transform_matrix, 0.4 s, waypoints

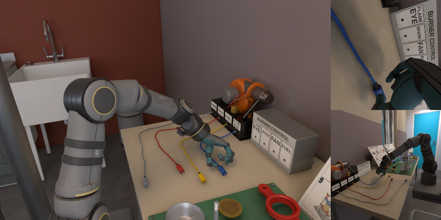R 467 165 16, -2 -48 -88, 100 -3 0, 16, tips 14 20 91, 14 59 91, 5 37 62. Base. Camera 157 -401 509, 22 88 -42, 96 -26 -6
matrix: 0.022 1.000 -0.016 0.467 0.878 -0.027 -0.479 0.165 -0.479 -0.003 -0.878 0.016; gripper: 0.016; thumb: 0.014 0.020 0.091; index: 0.014 0.059 0.091; middle: 0.005 0.037 0.062
base: 0.000 0.000 0.000

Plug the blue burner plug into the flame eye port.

matrix: 0.022 1.000 -0.016 0.467 0.878 -0.027 -0.477 0.158 -0.478 -0.003 -0.879 0.001; index: 0.014 0.060 0.092; middle: 0.005 0.037 0.063
